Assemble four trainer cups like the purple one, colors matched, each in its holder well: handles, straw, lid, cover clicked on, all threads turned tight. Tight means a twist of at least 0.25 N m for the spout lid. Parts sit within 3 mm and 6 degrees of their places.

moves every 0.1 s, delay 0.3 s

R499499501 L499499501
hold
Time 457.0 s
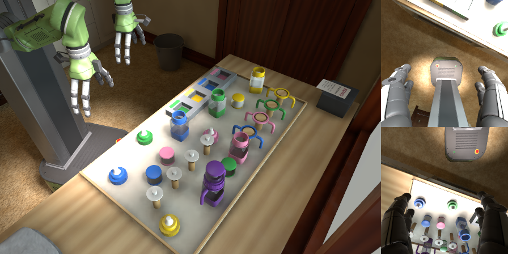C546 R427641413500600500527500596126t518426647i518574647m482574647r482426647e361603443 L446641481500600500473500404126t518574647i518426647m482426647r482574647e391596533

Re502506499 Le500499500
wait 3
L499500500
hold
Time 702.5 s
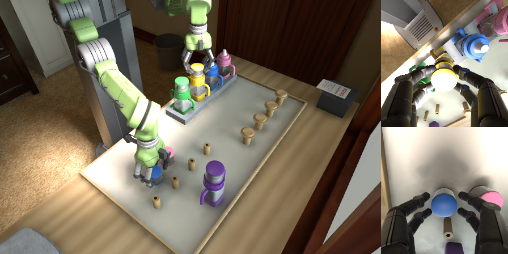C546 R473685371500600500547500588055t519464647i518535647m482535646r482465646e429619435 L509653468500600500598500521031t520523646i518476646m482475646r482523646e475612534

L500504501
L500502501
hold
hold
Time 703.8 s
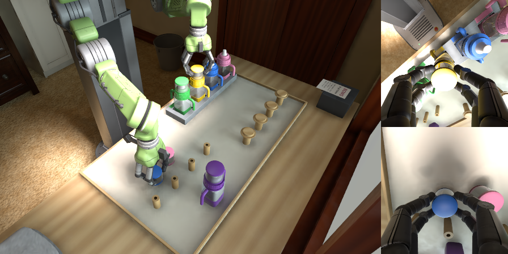C546 R473684371500600500547500588035t519476648i518526648m482526647r482475647e429619435 L509655468500600500598500521036t520525646i518473646m482473646r482525646e475613534

Ri500469487m500470487 Li500496500m500495500r500506500
Rt499515495i500478492m500480493r500521493 Lm500499500
Rt499514496i500479493m500482494r500520494
hold
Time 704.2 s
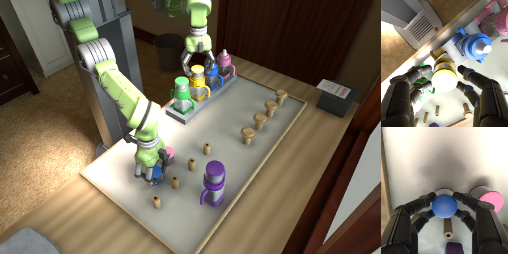C546 R473685371500600500547500588030t519477646i518523646m482522645r482477645e429619435 L509655468500600500598500521051t519534646i518466646m482466646r482534646e475613534

Rt500514495r500520493
hold
hold
R500497501e500497500 L500497501e500500500
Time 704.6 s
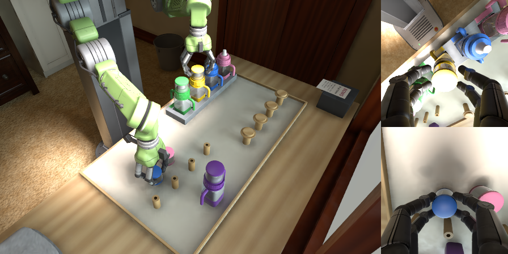C546 R473685371500600500547500588031t519477646i518524646m482523645r482477646e429619435 L509655468500600500598500521051t519534646i518466646m482466646r482534646e475613534

R500490501e500492500 L500490501e500494499
R499482501e501488499 L499482500e500486499
R499481501e501486499 L499482501e501484499
R499485501e501486499 L499485501e500486500
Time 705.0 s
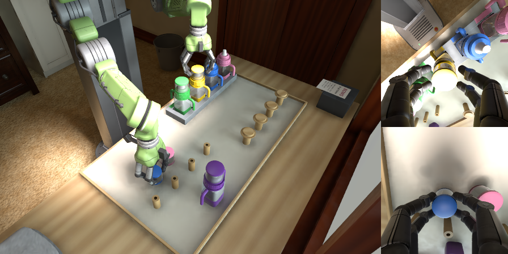C546 R473683371500600500547500588031t519477646i518524646m482523645r482477646e429618435 L509653468500600500598500521051t519534646i518466646m482466646r482534646e475612534

R500487501e501486499 L500487501e500487500
R500486501e501486499 L500486501e500486500
R500485501e501486499 L500486501e500486500
R500486501e501486499 L500486501e500486500
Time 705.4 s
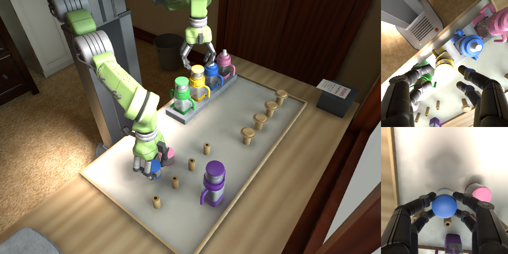C546 R473676371500600500547500588031t519477646i518524646m482523645r482477646e429611435 L509646468500600500598500521051t519534646i518466646m482466646r482534646e475605534

R499488501e500486500 L499488501e500488500
R499493501e500489500 Le499492501
Re501496499
hold
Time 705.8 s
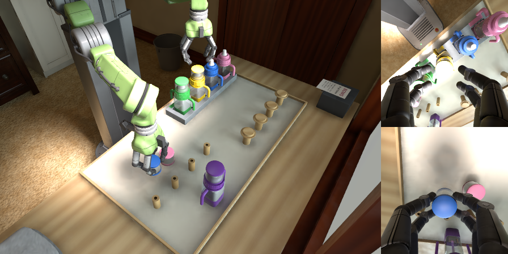C546 R473670371500600500547500588031t519477646i518524646m482523645r482477646e429607435 L509640468500600500598500521051t519534646i518466646m482466646r482534646e475600534

Re500500500 Le500500500
hold
R500498503 L502499503
R503492510 L510499509
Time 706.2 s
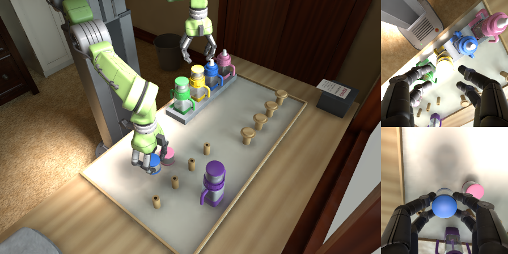C546 R473670371500600500547500588031t519477646i518524646m482523645r482477646e429604435 L509640468500600500598500521051t519534646i518466646m482466646r482534646e475598534

R508485519500499501500 L520499514
R512478527 L533500514
R514475534500499500500t499515494i501477492m501480493r501522491 L544500512
R516473539500498500500t499518493i501474490m501477491r501526489 L550499513
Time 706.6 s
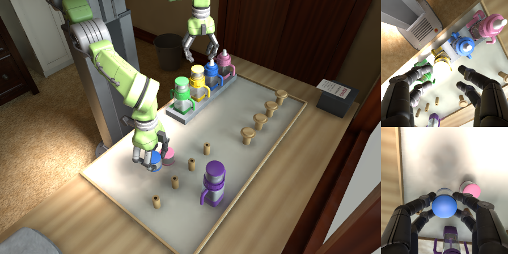C546 R474668374500600500547500588031t519477646i518524646m482523645r482477646e428604436 L512640470500600500598500521051t519534646i518466646m482466646r482534646e475598535

R518473542t499520492i501471488m501473489r501528487 L551499517
R519475543501498500500t499521492i501470487m501472488r501529487 L549499523
R519477544i501470487m501472488r501529487 L545499530
R519478545501498500500i501470487m501472488 L538500538
